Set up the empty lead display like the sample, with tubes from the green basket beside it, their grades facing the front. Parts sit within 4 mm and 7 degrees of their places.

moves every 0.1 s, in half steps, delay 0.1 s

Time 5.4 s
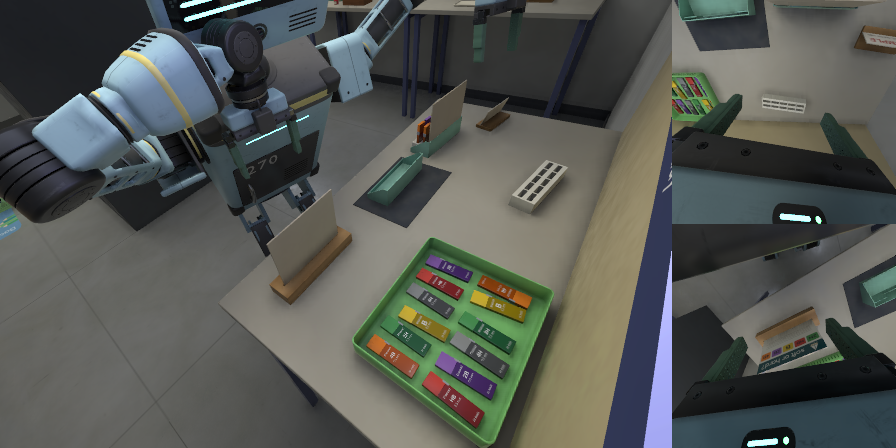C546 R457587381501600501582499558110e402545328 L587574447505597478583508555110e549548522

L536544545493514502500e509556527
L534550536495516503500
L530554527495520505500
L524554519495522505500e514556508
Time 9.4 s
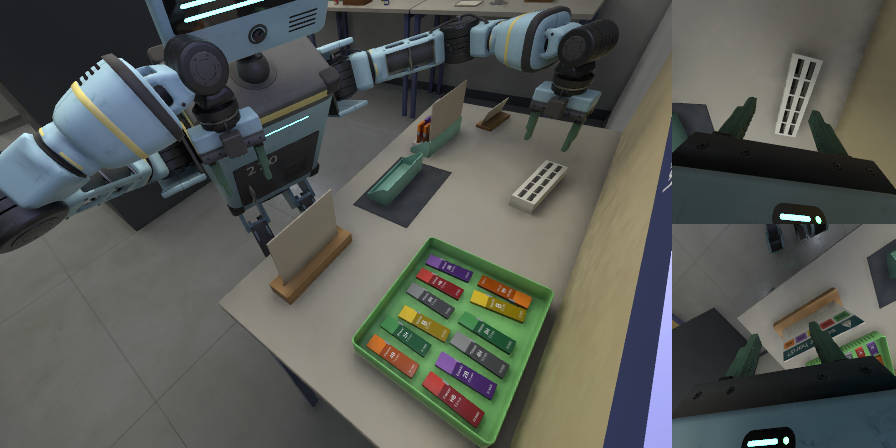C546 R443587359500600501588499547046e381554323 L617620411500600500567500426074e574573475

R448500416498516499500e417532503 L518524472
R447502413500516500500e424534507 L507510489
R447502413499514502500
R448500416499514502500
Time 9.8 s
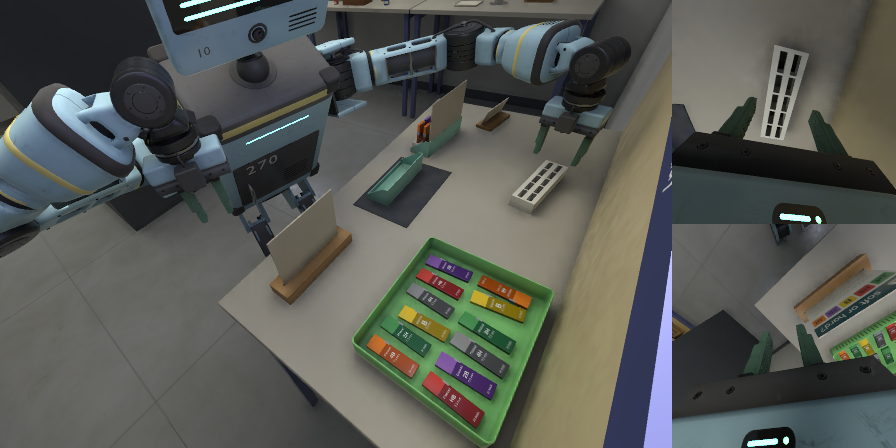C546 R433587342501600501593499538035e364561324 L619622408500600500567500426074e574574471

R454502424498514501500e446520515
R462502434498512499500e454504519
R477500463e472498513 L500498500
R493498488
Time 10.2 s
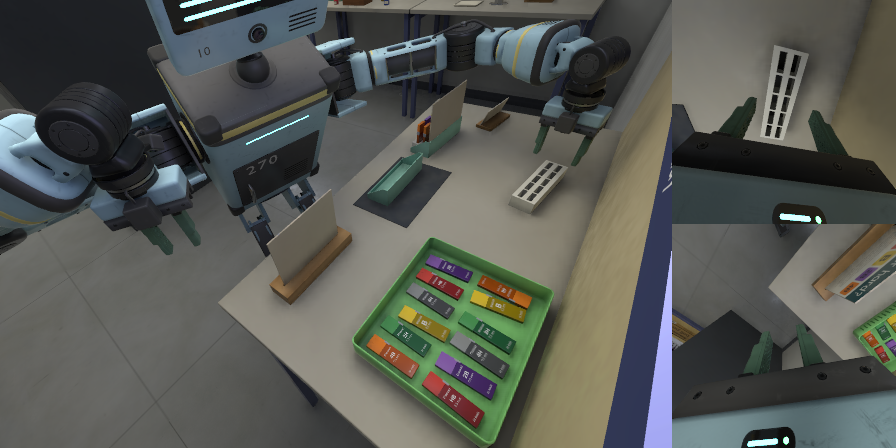C546 R425588329501600501595499530035e354564327 L619622408500600500567499426074e574574471

R500500500499500502500
hold
R499500498 L498504499500500500496
R490500483500502500500 L491522495
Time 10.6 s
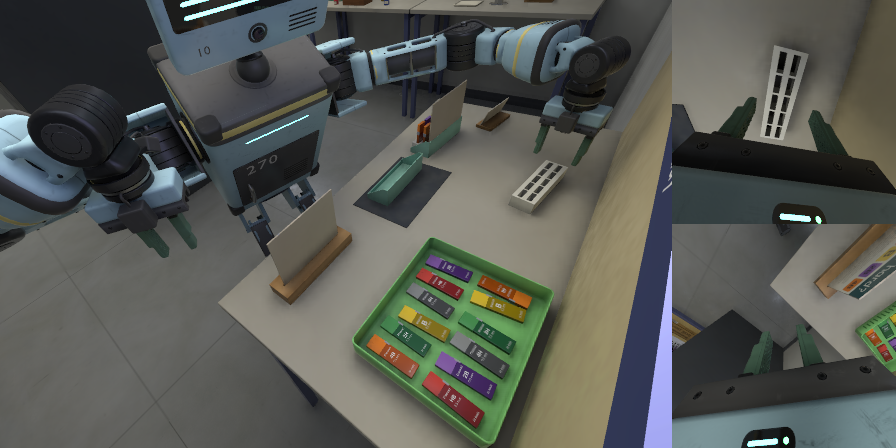C546 R425588328500600500595500530035e354564327 L619623408500600500567499426070e574574471

R480500466500506500500 L484544491500500500496
R472502451500510500500 L480560489502498501496
R467502444500510500500 L480564489502498501496e503516497
R468502450500508500500e481506509 L488556493500500500496
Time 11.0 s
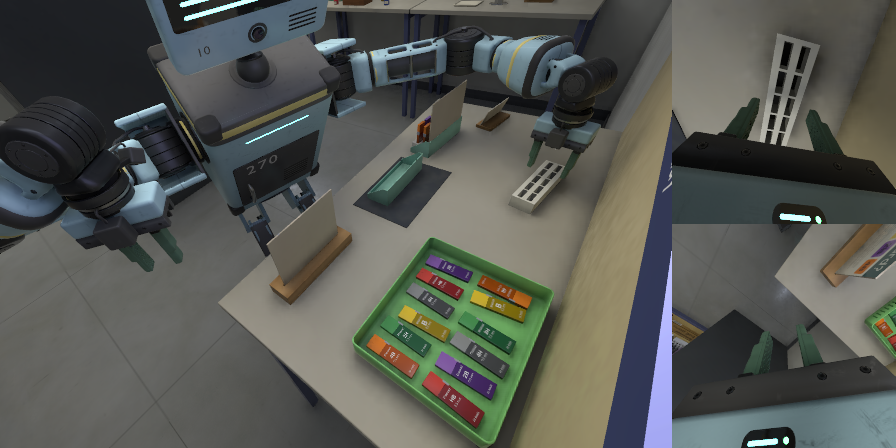C546 R419588319500600501597500524035e351567328 L615634406500600501568500427064e574578471

R475500462498506499500e481502509 L497538497500500500497
R489498480 L500518500
L499510502500500500500
hold
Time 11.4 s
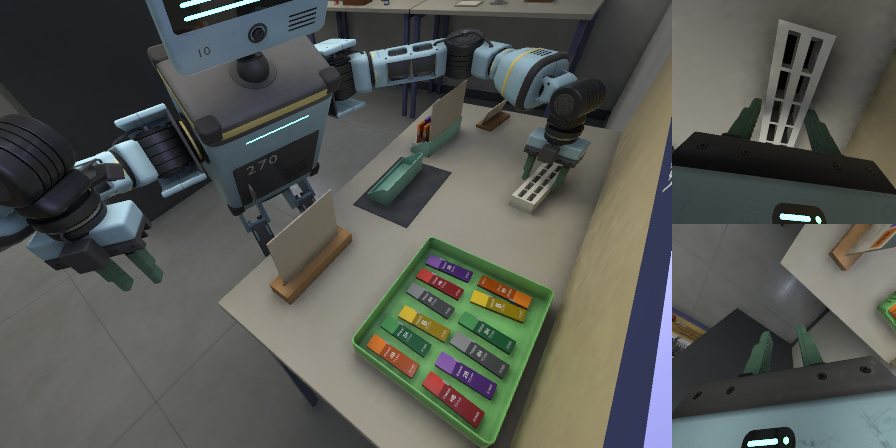C546 R416588314500600500598500522035e348567329 L615640406500600501568500427061e574579471

R500500500 L500500500500500500496
hold
L501500498500500500496
hold
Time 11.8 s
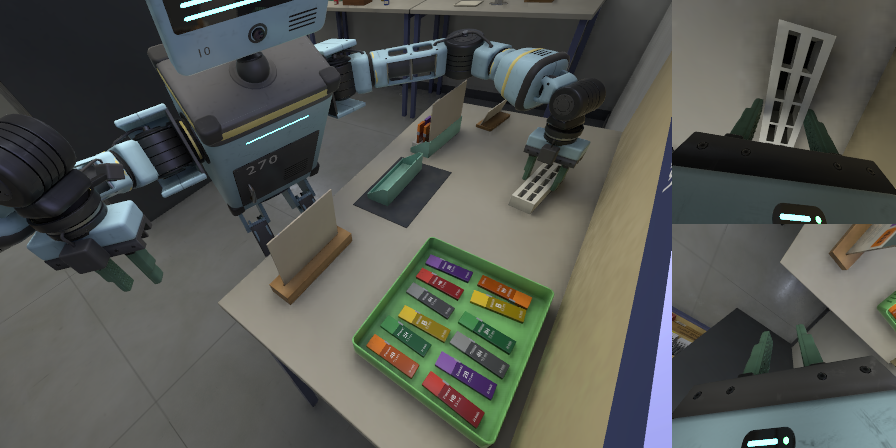C546 R416588314500600500598500522035e348567329 L615640406500600501568500427054e574579471

L500500500500500500496
hold
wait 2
R503506472500504500500 L489474495500502500500
R504512439500508500500 L474450487498506499500
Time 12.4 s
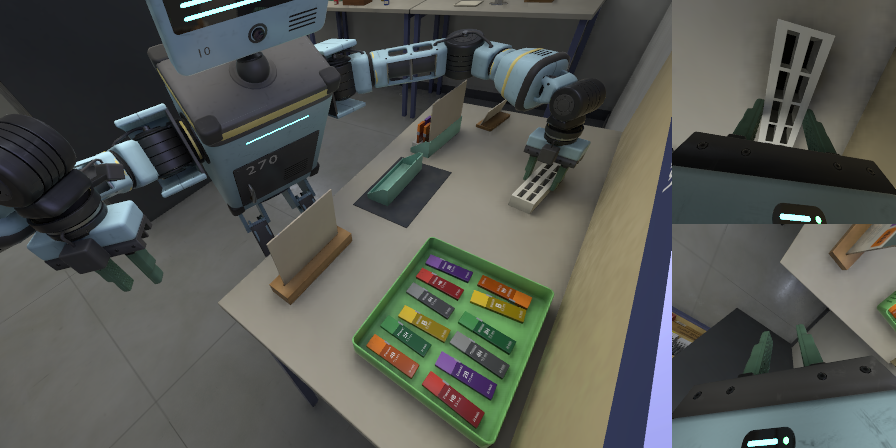C546 R417589310500600500598500520035e349567329 L613636405500600500567500426054e574578471

R491520417502512501500 L446450469496510499500
R475524408500512500500 L419466454496516499500
R450526414500514500500 L406474448496518499500
R432524430498514499500 L406474448496518499500
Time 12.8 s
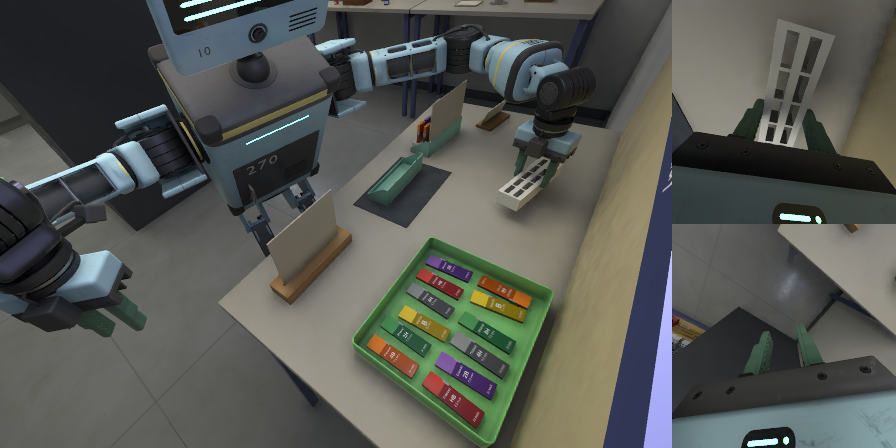C546 R409594291500600501599500510035e350570328 L596629395502600497558497419054e574575471

R432518453498510499500 L406474448496518499500e496484476
R443512472498508499500 L406476448496518499500e495480472
R466506487 L406478448496518501500e494482467
R489502495 L408478449496518501500e493486457
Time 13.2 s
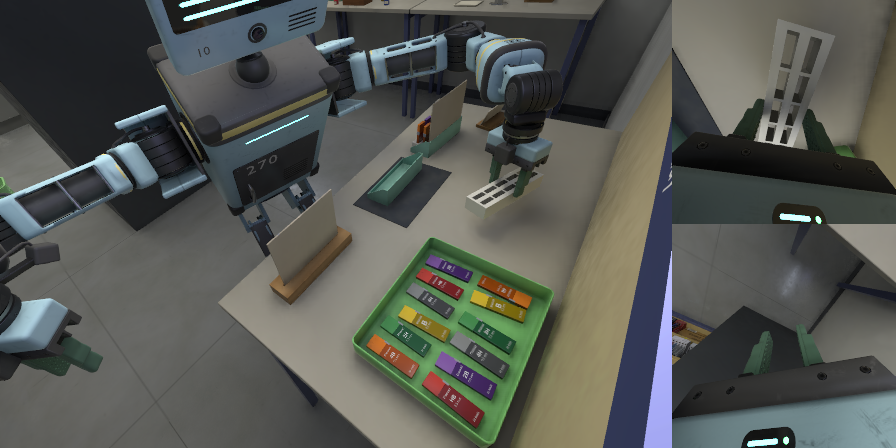C546 R399596286501600500600499505035e344572330 L579624385502600494548494413054e573572465

L406480448496520499500e491484456
L406484448496520499500
L405488446496518499500
L404496448496518499500
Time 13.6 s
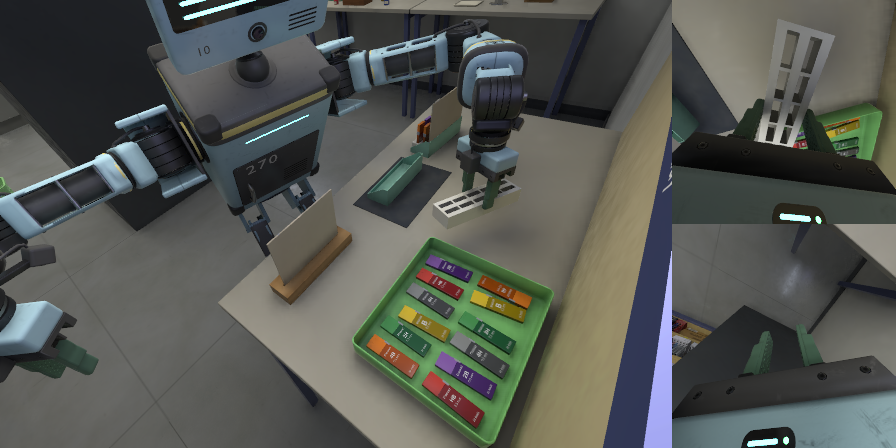C546 R399596286500600500600500505035e344572330 L556620371502600491534490406054e571569453

L406498448494518498500e479492439
L406498448494518500500e475490438
L406500448496518501500e470488434
L405500446496518499500
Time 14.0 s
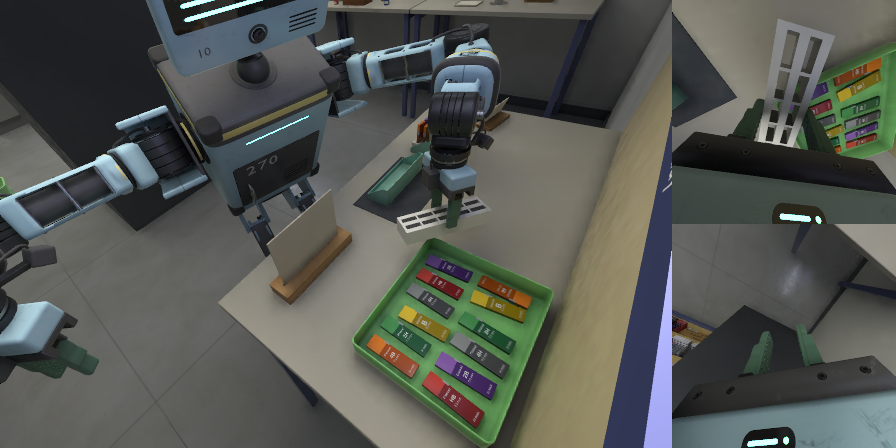C546 R399596286500600500600500505035e344573330 L535620360501599487520487403054e566567440

L405500446494518498500
L407500446494518498500
L415500453496516499500e456494439
L430500461496514499500e460490450
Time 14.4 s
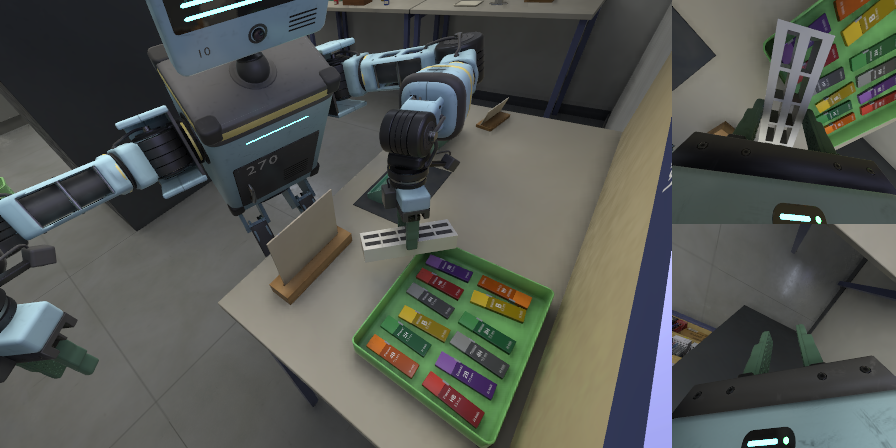C546 R399596286500600500600500506035e344573330 L516620349501599484508484402054e557566424

L459498477e478498473
L486500492e494502492
hold
hold
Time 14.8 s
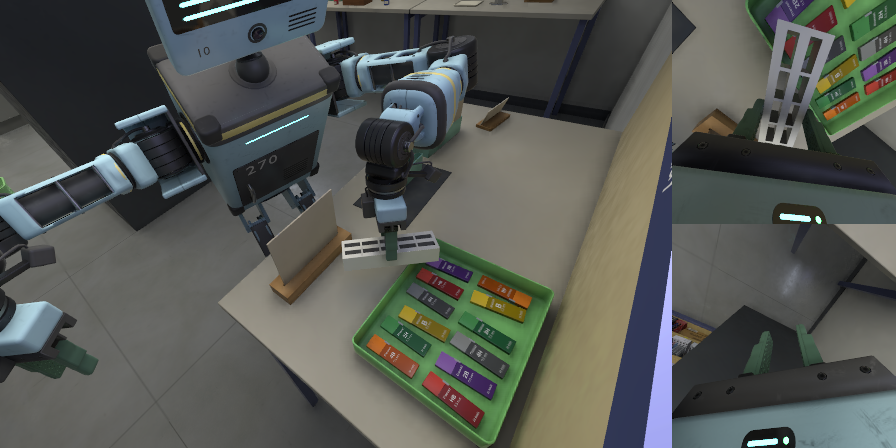C546 R399596286500600500600500506035e344572330 L513620347501598483506483402054e554566421

L500498500500502500500
hold
B500500502
B499498510
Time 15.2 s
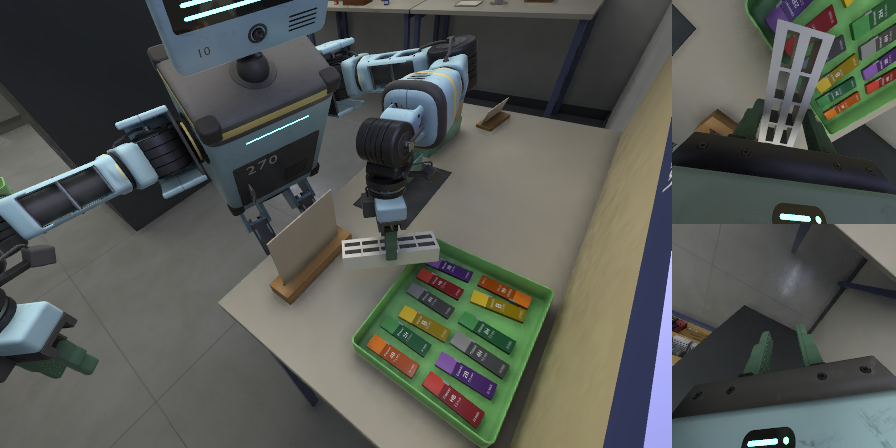C546 R399596286500600500600500506035e345572330 L513620347500598483505483402054e554566421

B498495521
B497493532
B496491542
B495489552
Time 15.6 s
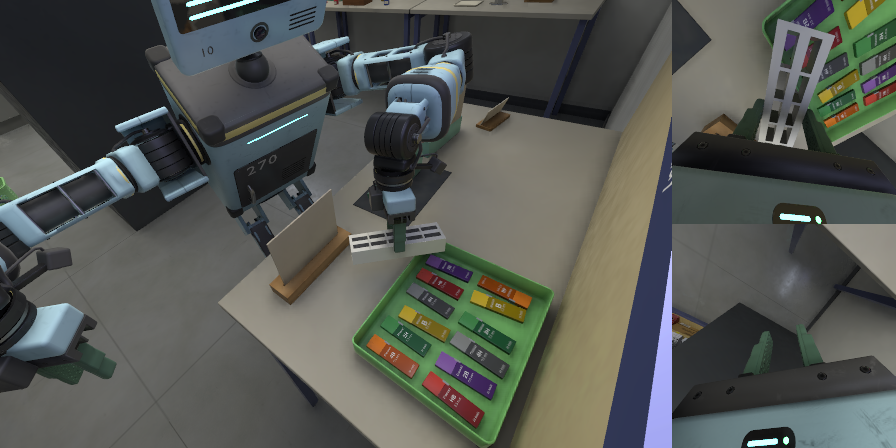C546 R411596283500600500599500514035e353572322 L519620354502598483514483402054e553566431

B494487560
B494485567
B493484573
B493483576
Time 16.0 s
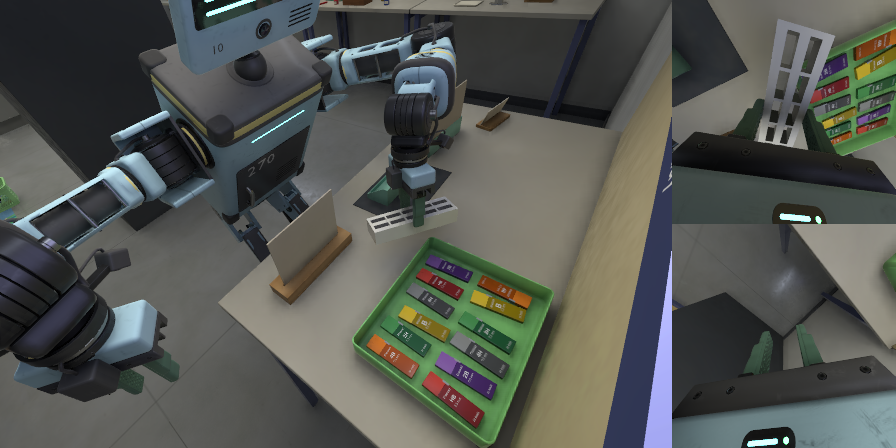C546 R442596281500600500593500536035e373572308 L531620374506598484535483408054e548566455

B493483578
B493482579
B493482579
B494483576
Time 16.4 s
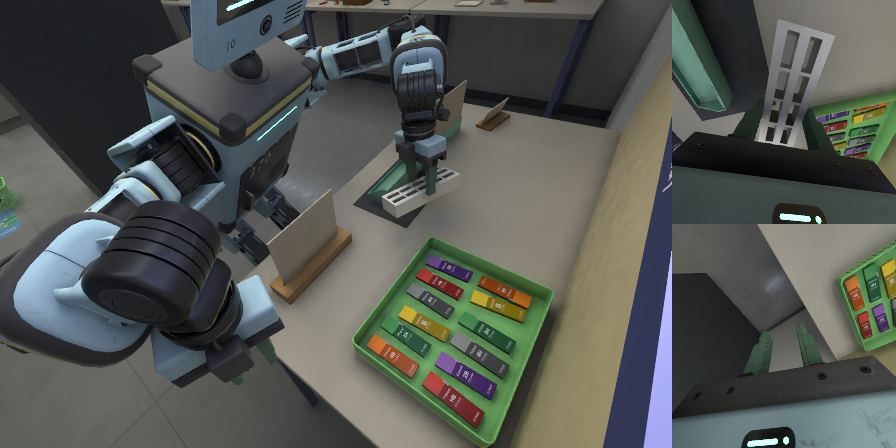C546 R474596287500600500582500557035e401572297 L538620398509598485556483419054e536566480

B494484572
B494486567
B495487560
B496489551
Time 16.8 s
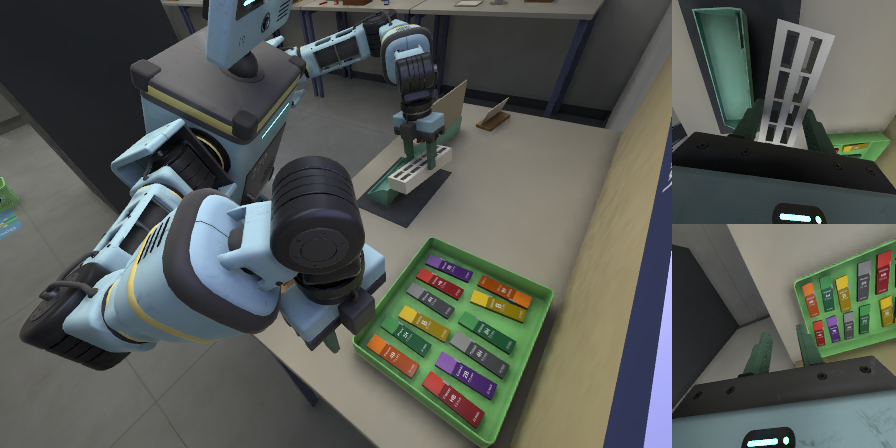C546 R497596296500600500571500571035e426572292 L540620417512598487569483430054e521566499

B496491542
B497493532
B498495521
B499498510
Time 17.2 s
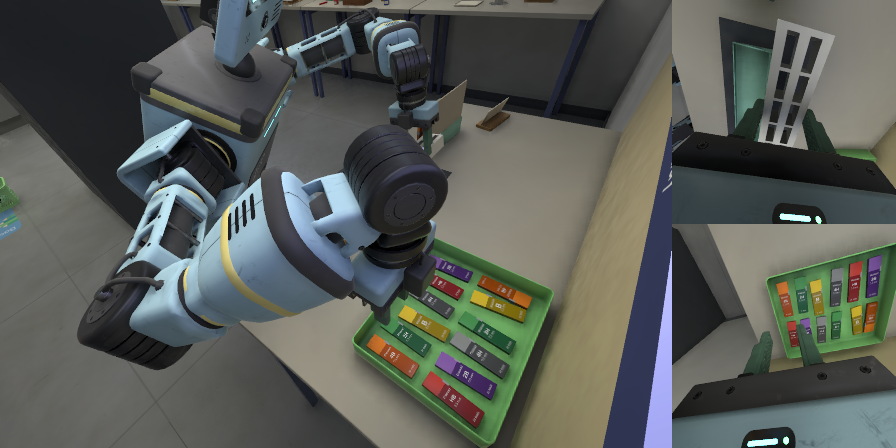C546 R509596302500600500563500578035e439572292 L540620427513598489576483438054e513566507

hold
hold
R500528500 L478504505501498496500 B500500500
R499558498 L452506508504498493500
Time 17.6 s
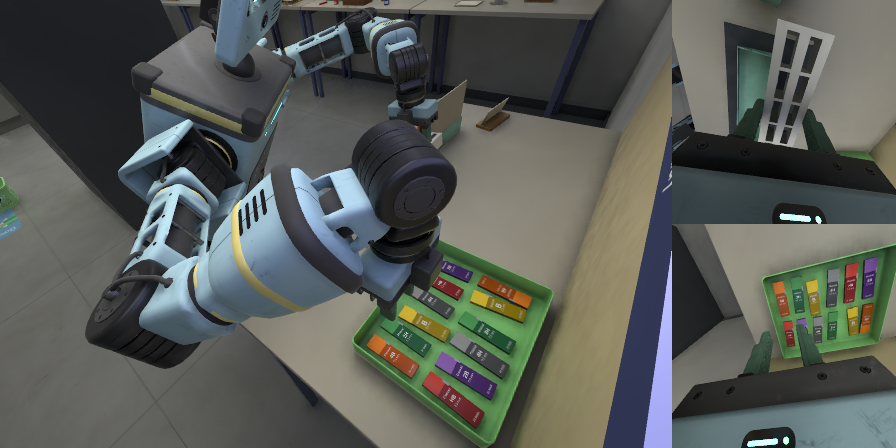C546 R510600303500600500563500578035e439573292 L537621428515598489577482438054e512566508

R497580497 L439508511505498491500
R499588498 L437510512505496491500
R501592498 L451516512
R499590498 L469520508e498498506
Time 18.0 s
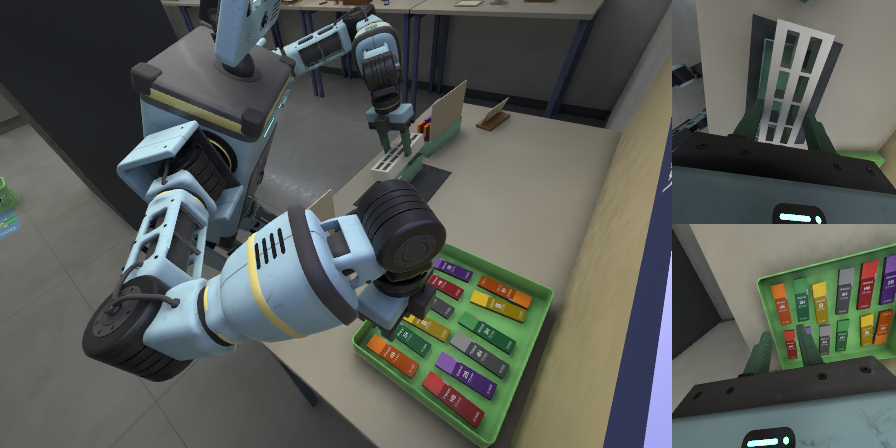C546 R509619302500600500563500578035e435579290 L525623430521598492577479439054e511564511

R499580498 L487524503502500501500
R499564498 L494520498
R501534498 L496514493500500500500
R500512500 L492506490498500501500
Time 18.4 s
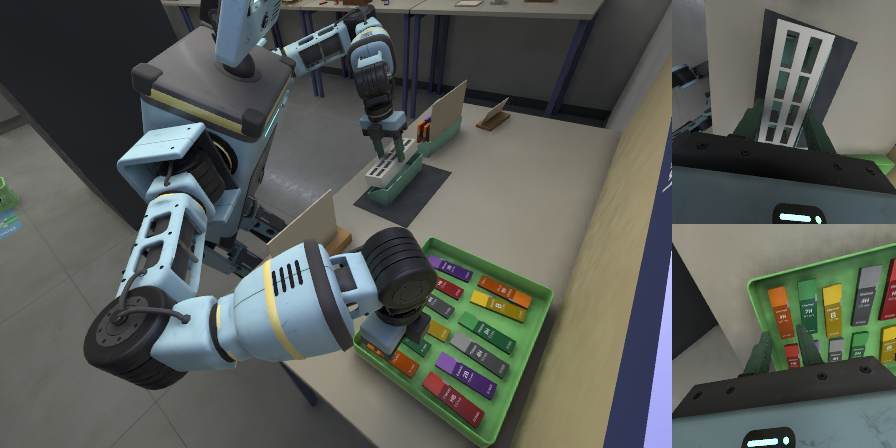C546 R509630302500600500563500578035e433582289 L524627430521598493577479439054e512565510

L495506495495500503500
L501510498492500506500
L504516501492500506500
L504520501495500505500
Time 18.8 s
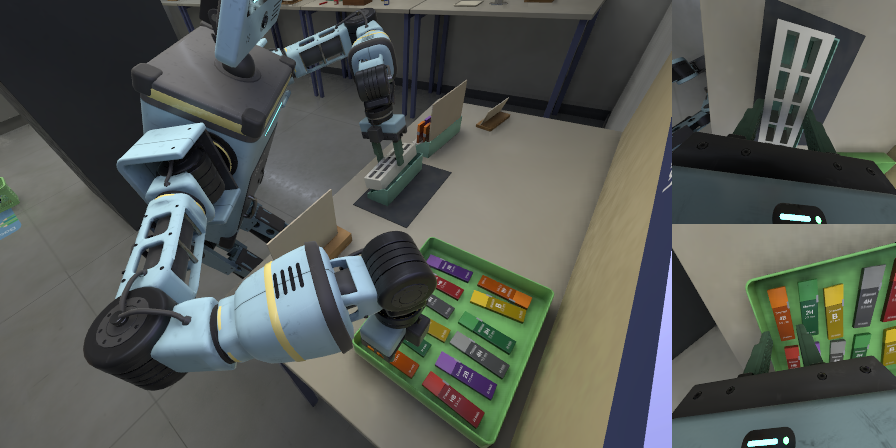C546 R509630302500600500563500578035e433582289 L524629429517598488577479440054e512568512

L504520499
L505518495
L503516497
L500516500
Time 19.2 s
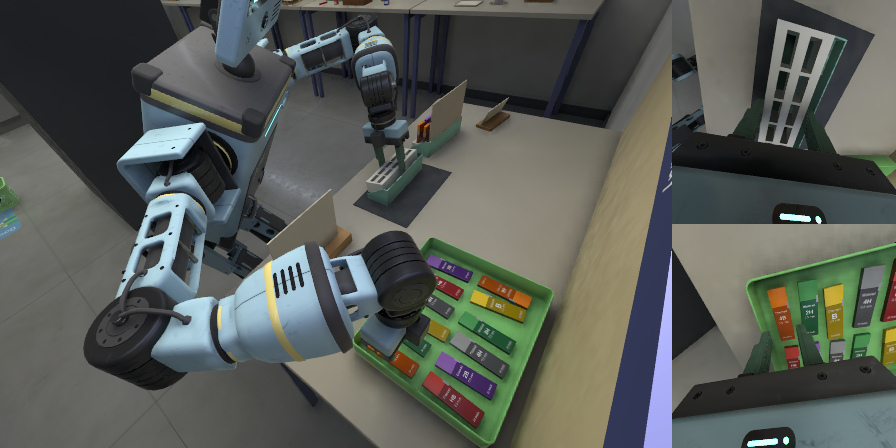C546 R509630302500600500563500578035e433582289 L524633429516598487578479440054e512571512

L498512501
L497512503
L497516503
L499520502503500503500
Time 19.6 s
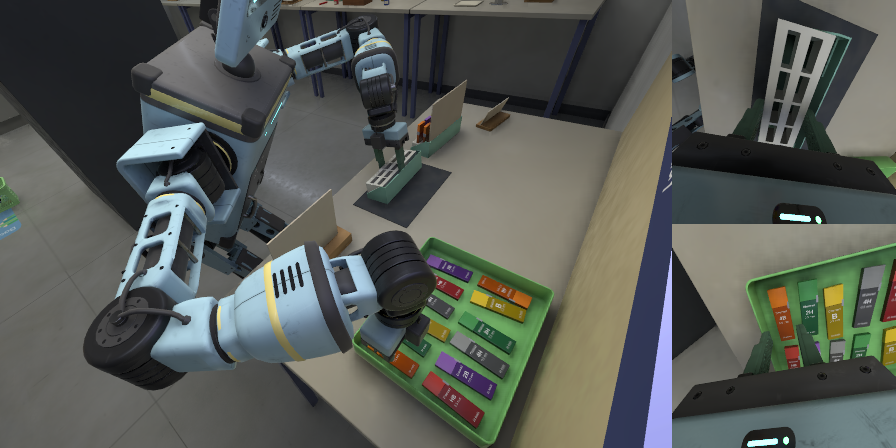C546 R509630302500600500563500578035e433582289 L524635429516598487578479440055e513572512

L501522498506500508500
L502522499508500510506
L500520500
L500514500501500502506
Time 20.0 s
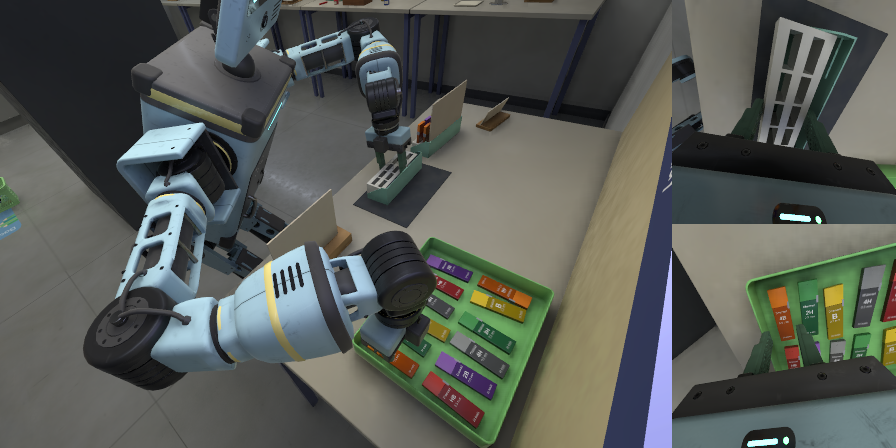C546 R509630302500600500563500578035e433582289 L525636428511599491578485440056e513573509

L498514501
hold
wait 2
L498504501
L499494502500500500500
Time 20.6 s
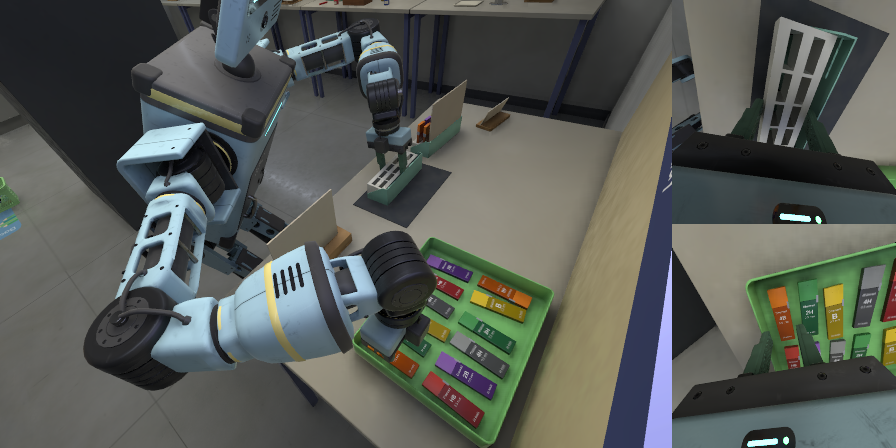C546 R509630302500600500563500578035e433582289 L525636428511599491579485440056e513573509

L499486502497502497500e498484508
Re500494500 L500482500495504495500e497484510
L500488500497502495500
hold
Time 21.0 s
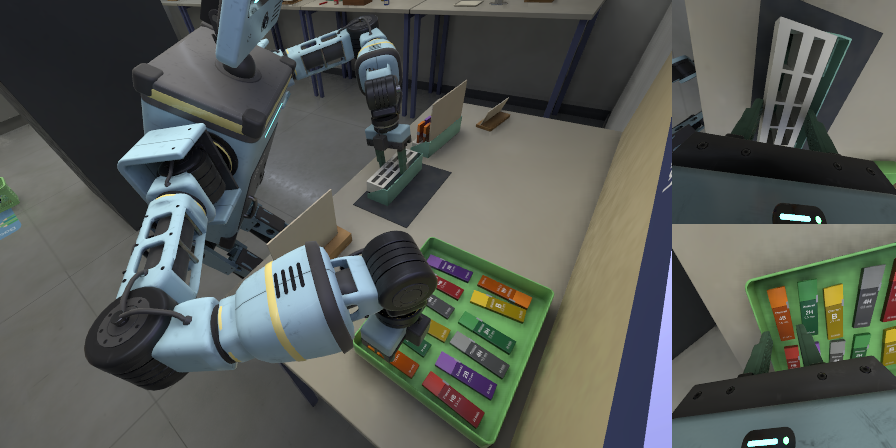C546 R509630302500600500563500578035e433581289 L525634428514598489577482439056e513571511

hold
hold
hold
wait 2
L500500500492500492500
